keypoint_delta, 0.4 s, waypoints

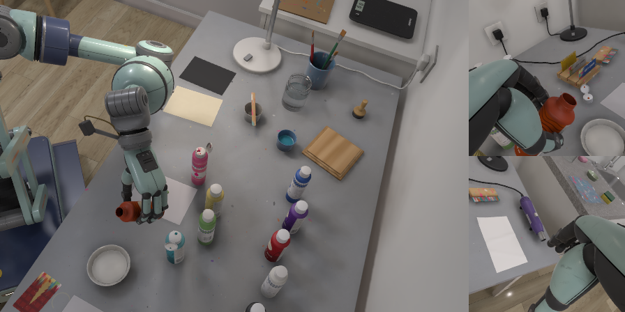R -462 684 156, 0 100 0, 35 0 -94, 96, tips 15 -12 123, 21 106 124, 4 106 125, -13 107 122. L -115 776 357, -20 93 -31, -68 9 73, 35, tips 16 -20 124, 20 -69 125, 4 -70 125, -13 -66 121. Camera 1722, 9 83 54, 99 -11 0

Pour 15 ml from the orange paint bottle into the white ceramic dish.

R500500500 L454553453543510514522511534t501483496i500511497m500504498r500502499
